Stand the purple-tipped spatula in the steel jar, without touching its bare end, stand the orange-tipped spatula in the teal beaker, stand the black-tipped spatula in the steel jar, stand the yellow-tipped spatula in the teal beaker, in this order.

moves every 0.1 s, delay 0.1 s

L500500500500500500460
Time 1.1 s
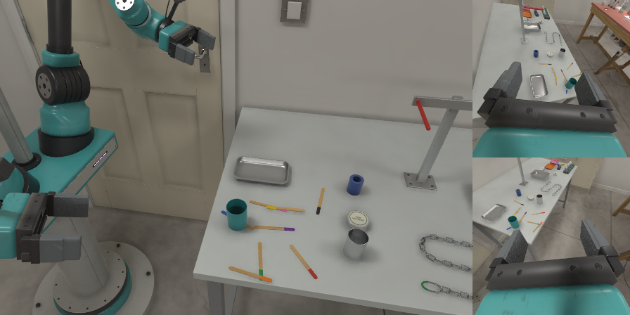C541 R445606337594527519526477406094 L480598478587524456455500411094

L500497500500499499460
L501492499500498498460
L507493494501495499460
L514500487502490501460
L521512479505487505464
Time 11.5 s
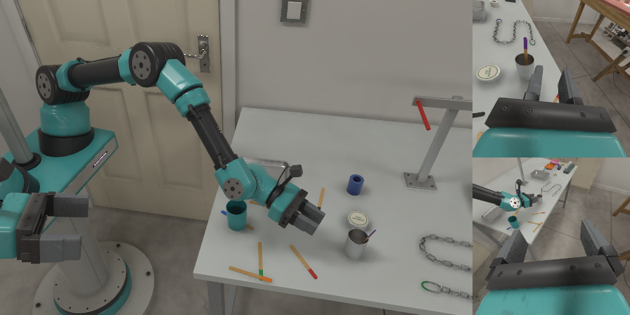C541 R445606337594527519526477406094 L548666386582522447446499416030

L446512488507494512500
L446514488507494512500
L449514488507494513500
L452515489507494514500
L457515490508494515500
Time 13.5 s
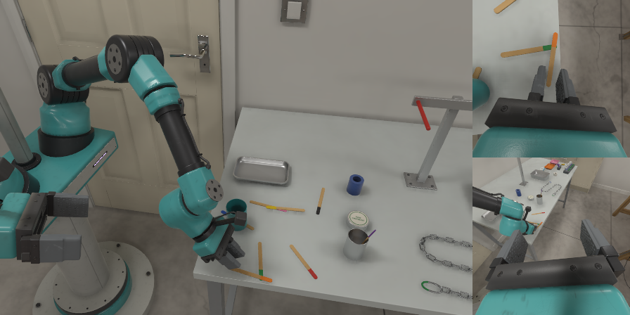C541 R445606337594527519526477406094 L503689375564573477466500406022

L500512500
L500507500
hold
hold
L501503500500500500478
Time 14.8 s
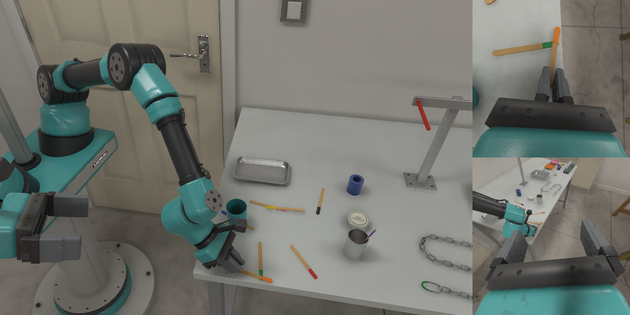C541 R445606337594527519526477406094 L504693375565573476466500406009

L500490501500501499500
L501479504504504497500
L501472508510508496500
L500471512517514495500
L500474515523519493500
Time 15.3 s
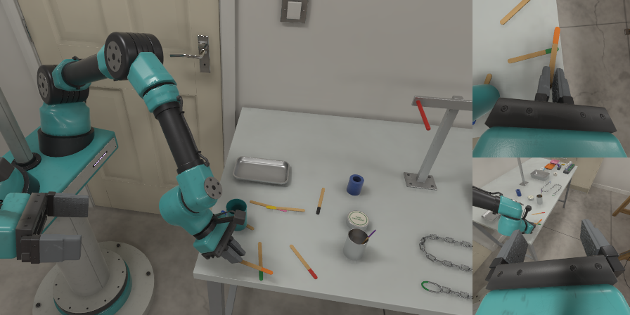C541 R445606337594527519526477406094 L504684377566572478458511410009

L501477516526521493500
L501479517526521494500
L501479519527522494500
L501479519526521495500
L500479520526521496500
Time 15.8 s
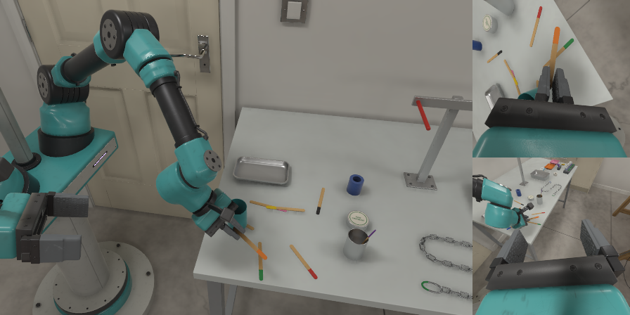C541 R445606337594527519526477406094 L504671386567573487433553449009

L501478521527522496500
L501479521528522497500
L500481521527521498500
L501481521527522499500
L501483520527522499500
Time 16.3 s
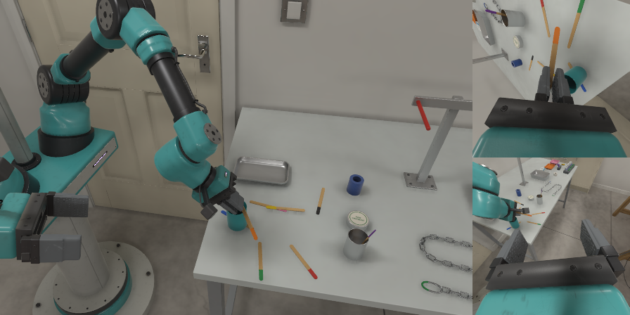C541 R445606337594527519526477406094 L504660398568573496427568510009

L500484519527522500500
L500485518528522501500
L500489516528522502500
L500491514527523503500
L500493512527523504500
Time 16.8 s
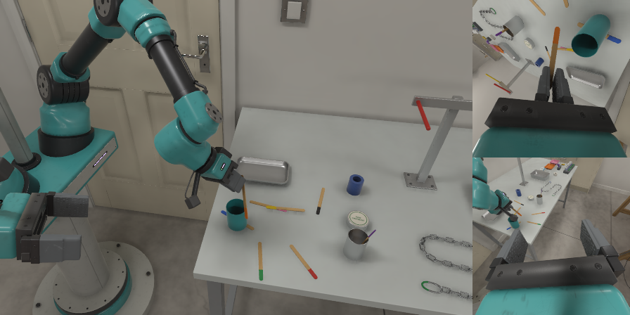C541 R445606337594527519526477406094 L504653407567574506443546568009

L500495510526522504500
L500497507524520504500
L500499506520517504500
L499502503514512503500
L499503501509508502500
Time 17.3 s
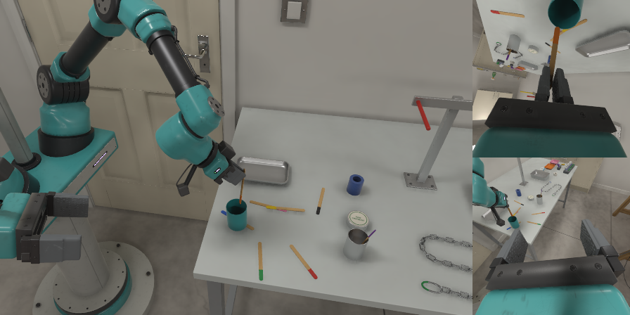C541 R445606337594527519526477406094 L504651412565575514472506596009

L500502500505504501500
hold
hold
hold
L500506500
L499514500
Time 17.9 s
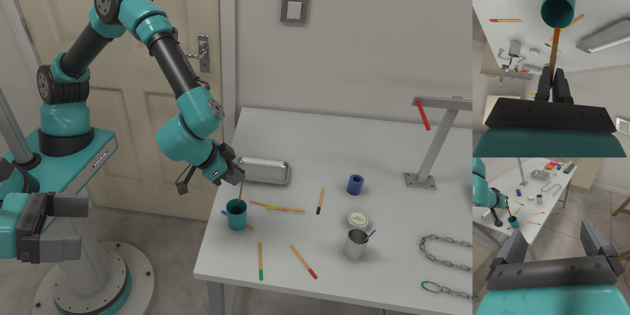C541 R445606337594527519526477406094 L504651412565575515477500597009

L499522500
L500527500
L500530500
L499529499
L500523500
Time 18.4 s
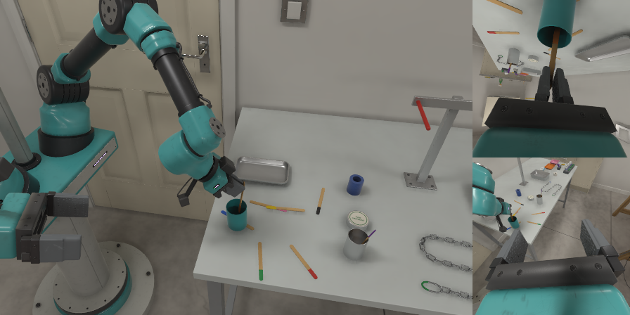C541 R445606337594527519526477406094 L504664412564575515477500597009

L500518500
L500511500
L499507500500500500512
L500503500
hold
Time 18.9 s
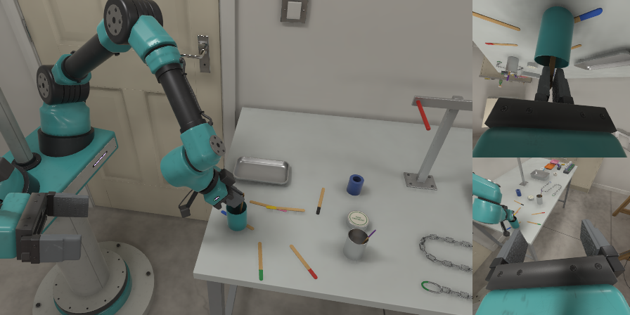C541 R445606337594527519526477406094 L503672412565575515477500597013

hold
hold
hold
R501495501500500500460 L498495500
R504491504501499500460 L495489502499500500509
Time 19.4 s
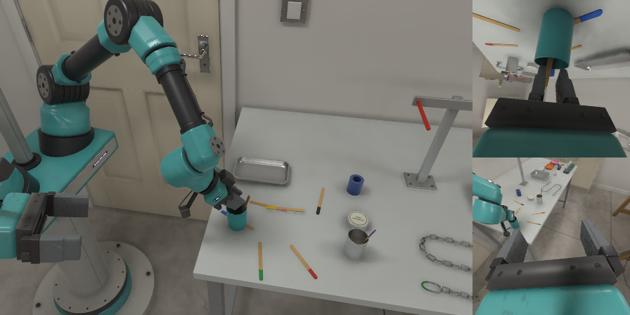C541 R445606337594527519526477406094 L503672412565575515477500597021

R516495513502495503460 L490480511
R529504522503491507460 L486474523499499500500
R539514530503489510460 L484471536498496500500
R543521534503488510464 L483472545498495500500
R545525535502489509500 L484473550499495501500
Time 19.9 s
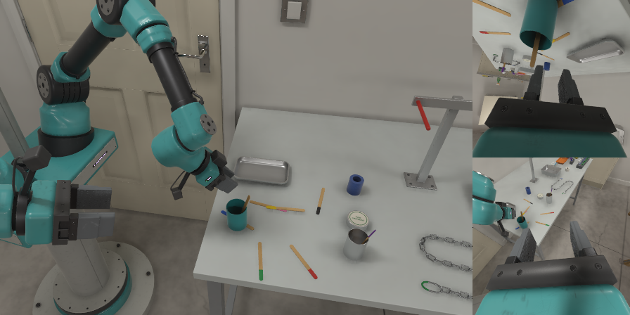C541 R456606346589534531538483409057 L497661421564575515474502597030

R544526533502491509500 L484475551499495501500
R545527533501492508500 L485477553499494501500
R545528533501493508500 L485477553499494501500
R544529533501494507500 L485478554500495501500
R544529533500494507500 L485478554500495500500
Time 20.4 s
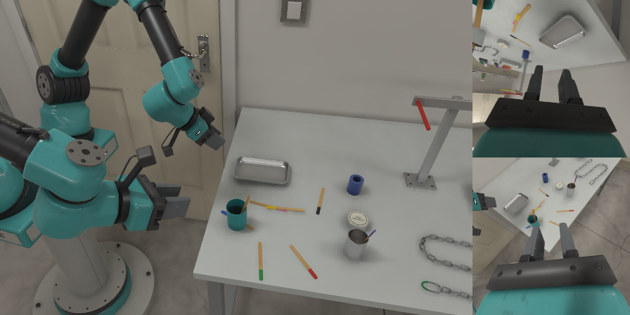C541 R480621364575546547555494417030 L489648448562576519465505594030

R543529532500495506500 L486479554500495500500
R544530532500496506500 L486478555500495500500
R544530531500497506500 L486479554500495500500
R544530532500498505500 L486480554500494499500
R543530531499498504500 L486480553500494499500
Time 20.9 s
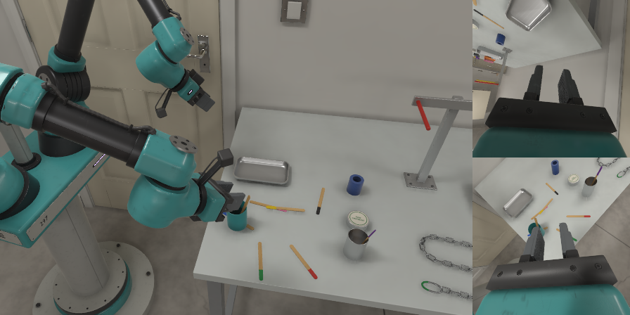C541 R504637383564555554563502423030 L480636478561576524457506590030

R543530531499499504500 L487480553500494498500
R543530530499500504500 L488482548500493498500
R544531531499500503500 L490485541500493498500
R544530530498501502500 L493490528499495498500
R544530529498502502500 L496493518499496499500
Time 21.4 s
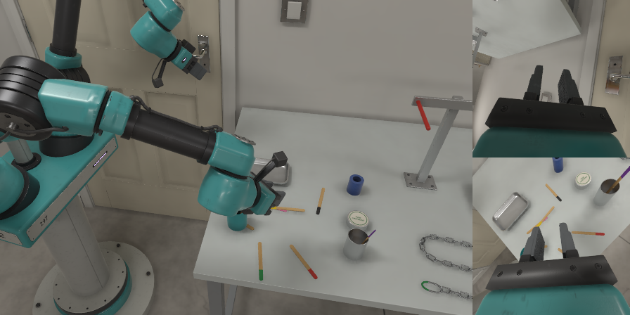C541 R527653400558561554565505424030 L473626504560574530448508585030

R544532529498502502500 L498496509
R543532528498503501500
R542531528498505500500
R541530526497506499500
R536527523496506499500
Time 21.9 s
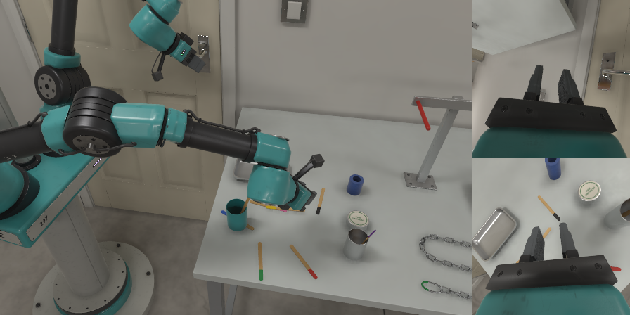C541 R550670416558565549562505421030 L472624509560574532445509583030

R529523518497506499500
R518516510498504499500
R510511504498503500500
R505505501
hold
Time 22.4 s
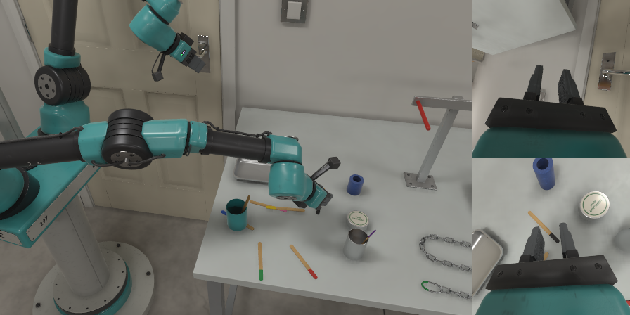C541 R563681425562567541555500417030 L472624509560574532445509583030

hold
hold
R501507500500500500497
R501514501
R501520502
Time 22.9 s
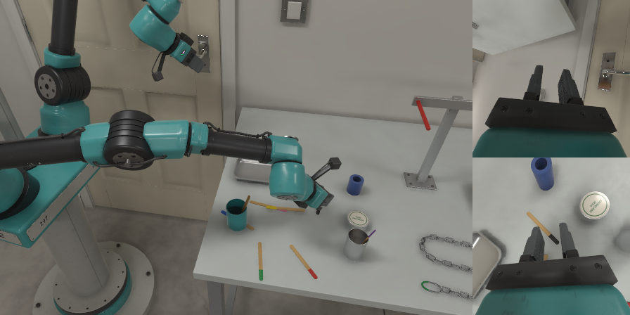C541 R564683425562567541555500416027 L472624509560574532445509583030

R501520502
R501519502
R501515501
R501510500
R500507500
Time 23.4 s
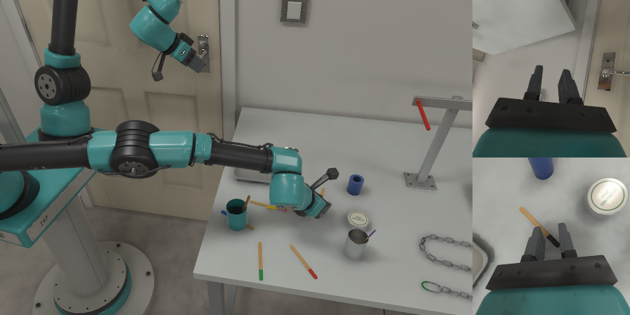C541 R564693426562567541555500416027 L472624509560574532445509583030

R500503500
R500503500500500500474
hold
hold
hold
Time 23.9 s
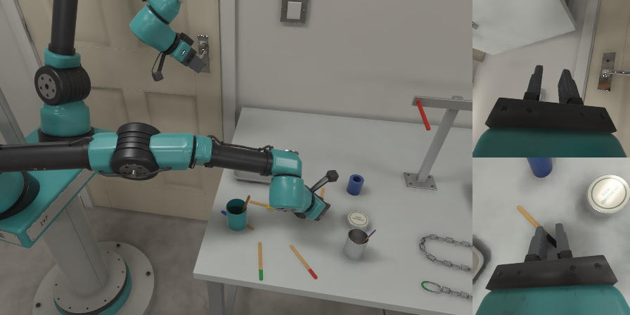C541 R565693426562567541555500416015 L472624509560574532445509583030

hold
hold
hold
hold
R500499500
R500493499500500500500
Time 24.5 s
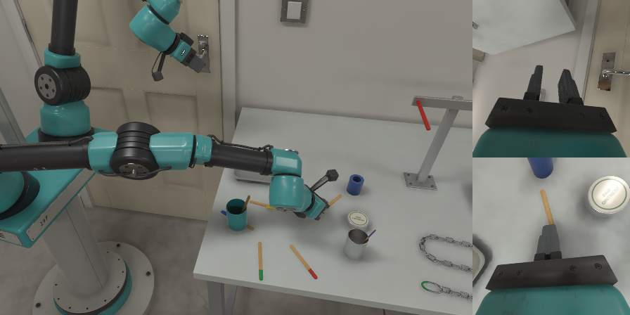C541 R564693426562567541555500416000 L472624509560574532445509583030

R501488499500498499500
R500486499501497498530
R500488498502496497500
R501489498502495497500
R501493498501496498500
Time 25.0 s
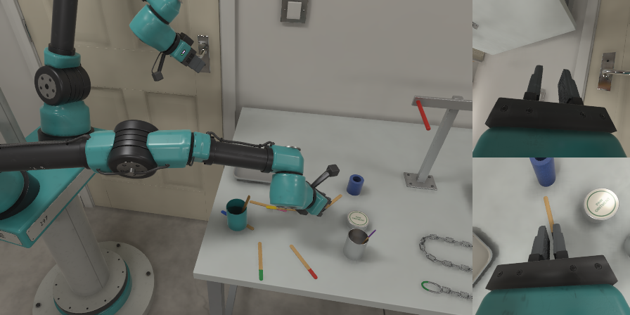C541 R565687426562564545559500419015 L472624509560574532445509583030

R500495499501498499500
hold
R500499500500499500500
hold
hold
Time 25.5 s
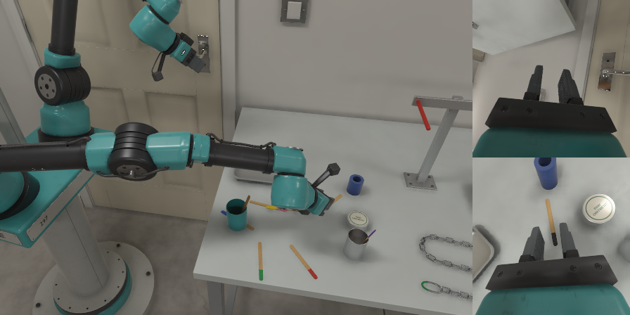C541 R565686425561563548562500421030 L472624509560574532445509583030

R501505500500500500492
R501510501
R501513502
R502513501
R501513501
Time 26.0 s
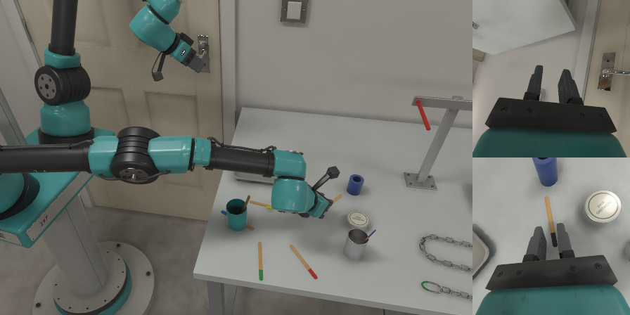C541 R565690426561563548562500421022 L472624509560574532445509583030

R501511500
R500507500
R500505500
hold
hold
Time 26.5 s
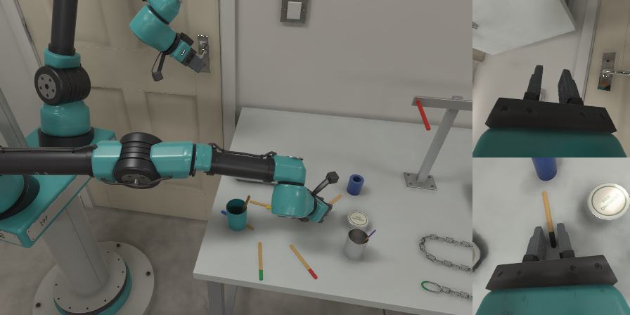C541 R565693426561563548562500421022 L472624509560574532445509583030

hold
R500503500500500501478
hold
hold
R500503502500499500500
hold
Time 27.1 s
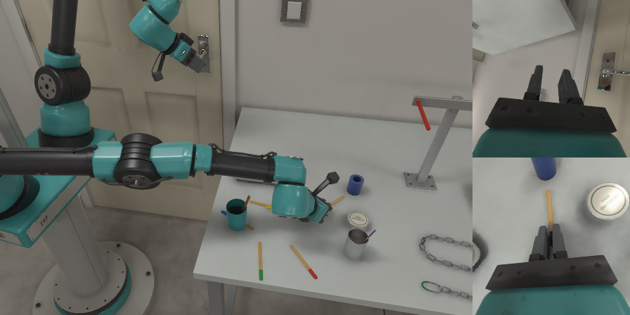C541 R566693425561563548562500421009 L472624509560574532445509583030

hold
hold
hold
R500497500
R500490499499500499500
R501478495495497496500
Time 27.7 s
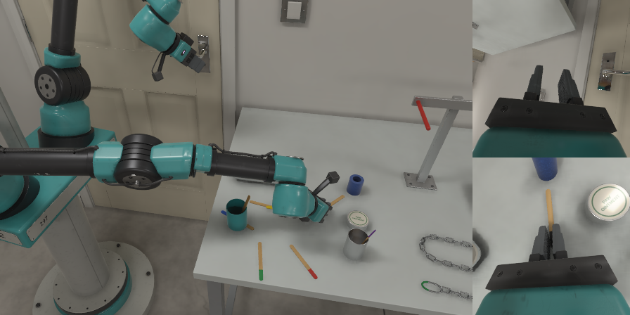C541 R566692426561563548562499422009 L472624509560574532445509583030

R501471490489493494500
R501470486481487490500
R502474485475482487500
R502477483472480486500
R503478482471480486500
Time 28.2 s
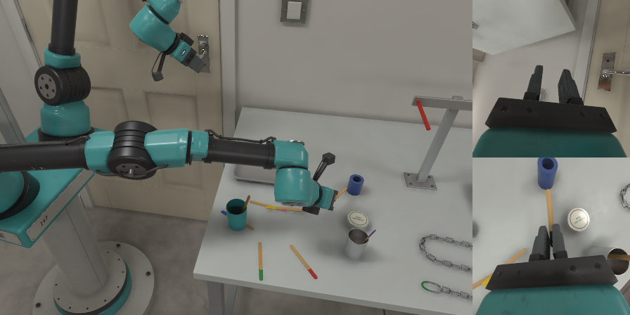C541 R566679419562566542575465443009 L472624509560574532445509583030

R503478480471481487500
R503477479470481487500
R503477477470480488500
R503479477470480489500
R503481477470481490500
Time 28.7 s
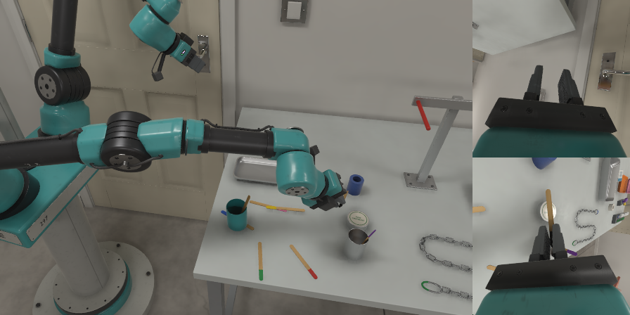C541 R568666408566569528572430503009 L472624509560574532445509583030

R503481478469480490500
R503482478469480491500
R503484479469480493500
R503487482469480494500
R503489484468479495500
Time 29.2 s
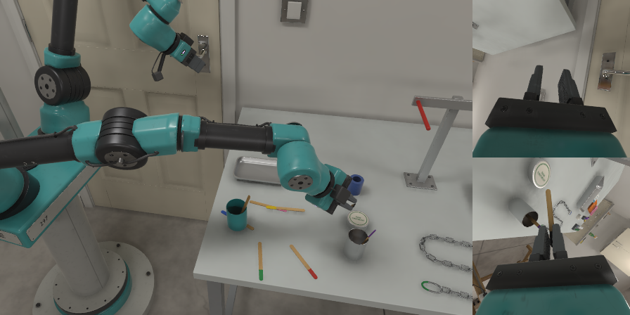C541 R570657396571570513547440565009 L472624509560574532445509583030

R502492486468479497500
R502494489468479498500
R501497492472482499500
R501499494476484499500
R501501496484488500500
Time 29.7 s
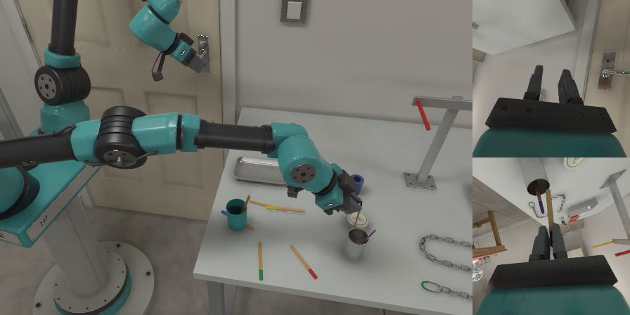C541 R571654390572570500513487598009 L472624509560574532445509583030

R501503498490493501500
R501502499495497500500
hold
R500500500
hold
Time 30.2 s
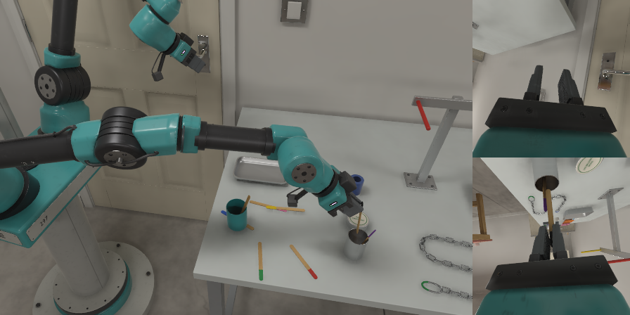C541 R571654389572569498503500600009 L472624509560574532445509583030

R500501500
R500506500
R500513500
R500521500
R499526500
R500528500
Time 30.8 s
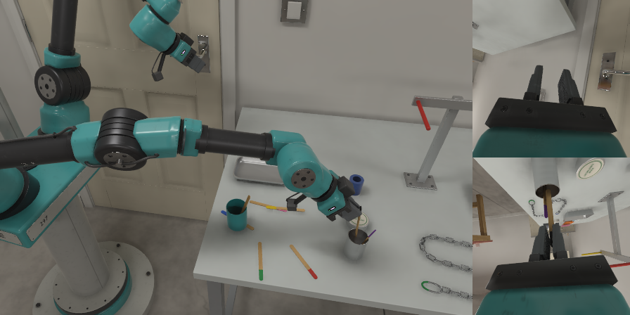C541 R571659389572569498503500600009 L472624509560574532445509583030

R500527500
R500523500
R500517500
R500510501
R500506500500500500512
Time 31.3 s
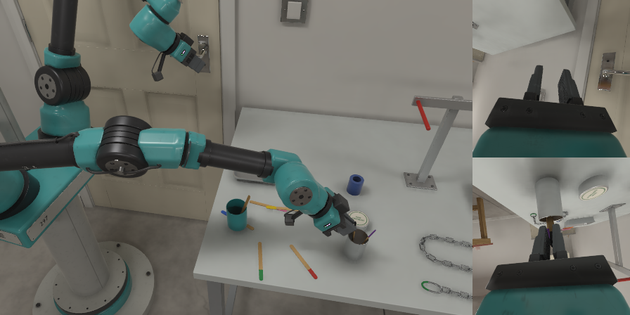C541 R571672389572569498503500600009 L472624509560574532445509583030

hold
R500501500
hold
hold
hold
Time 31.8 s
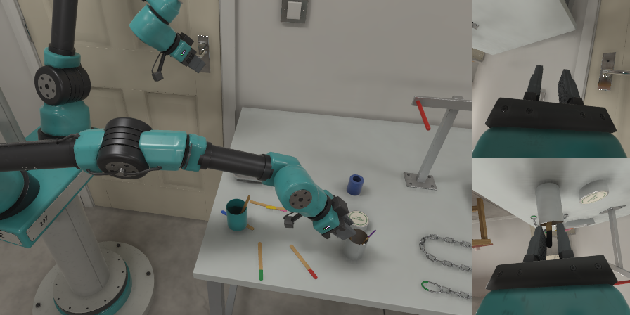C541 R571674389572569498503500600021 L472624509560574532445509583030

R497496500500500501500 L500495499499499498500
R494491498501500502509 L502491498496496497500
R486483492501500503500 L507491492489490496500
R478480483501500504500 L512495485483483496500
R471479470501502505500 L518501478479478496500
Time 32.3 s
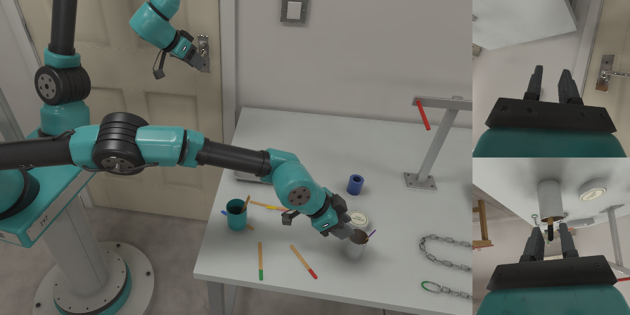C541 R568671388570571499503499600030 L473621507560574531439518578030

R467484461502503506500 L524508473478476497500
R465487455502504505500 L527513468479476498500
R465489454501504504500 L529517465480477498500
R466491452500504504500 L531520463482478499500
R467492452500504504500 L532521463484480500500
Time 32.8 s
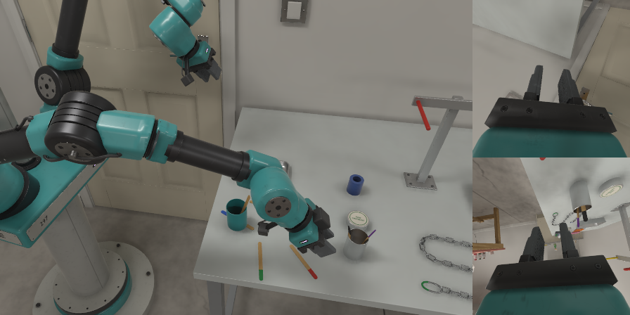C541 R551662367564577496509497600030 L486626492552581525416544533030

R467494452500504504500 L533523462485481499500
R467494452500505503500 L533524462486481499500
R471495456500505502500 L533525462487482499500
R476496463500504502500 L533525461487482499500
R483497474500503502500 L533525462487482499500
